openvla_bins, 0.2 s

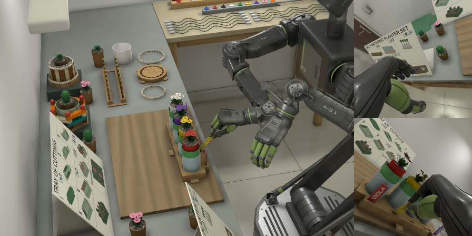R 134 61 1904, -58 61 54, -82 -42 -40, 0, tips 15 40 124, 16 54 126, 7 44 64, -10 42 58, -22 41 52. L 269 113 1587, 3 81 59, 75 -41 52, 66, tips 15 -6 125, 21 -87 126, 4 -88 126, -12 -88 122, -27 -89 109. Base. Camera 1301, -4 -81 -59

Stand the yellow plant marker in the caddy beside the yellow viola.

128 131 130 127 127 129 0 128 128 128 128 128 128 128 128 128 128 128 128 128 128 128 128 128 128 128 128 128 176 128 128 128 128 128 128 128 128 128 128 128 128 128 128 128 128 128 128
